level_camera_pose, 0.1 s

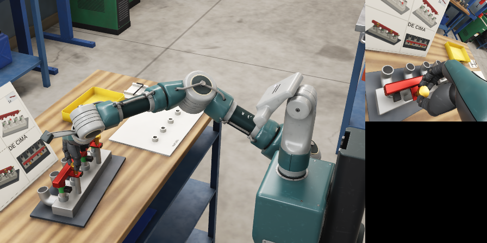R -298 899 1179, -1 100 0, -49 0 87, 18, tips 17 31 124, 24 63 125, 6 64 125, -10 43 56, -22 42 51. Base. Camera 1053, 0 54 84, 100 -1 0
R426725545499600500451500587018t500500500i500500500m500500500r500500500l500500500 B500500500

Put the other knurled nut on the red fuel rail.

R426725544500600500451500587004t500506498i499496499m500496498r500499500l501499501
